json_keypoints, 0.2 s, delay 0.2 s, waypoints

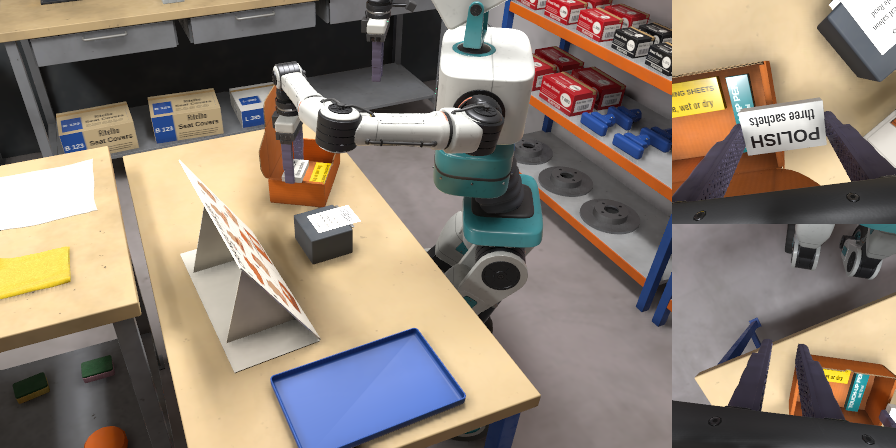R 321 -192 1072, 0 0 -100, 0 100 0, 28. L 498 110 927, -1 1 -100, 1 100 1, 89. Base. Camera 132 1460 1790, 15 -79 -60, -98 -18 -1
{"right": {"points": [320.8, -191.8, 1191.6, 320.6, -216.0, 1071.7, 320.6, -167.7, 1071.6]}, "left": {"points": [499.2, 109.4, 1046.6, 498.3, 164.9, 927.0, 497.0, 55.9, 926.1]}, "base": [0.0, 0.0, 0.000]}

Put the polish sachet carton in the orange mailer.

{"right": {"points": [320.5, -191.6, 1191.9, 320.5, -215.9, 1071.9, 320.9, -167.6, 1071.9]}, "left": {"points": [514.6, -10.1, 1043.6, 513.8, 40.0, 923.8, 515.2, -59.4, 923.5]}, "base": [0.0, 0.1, 0.000]}
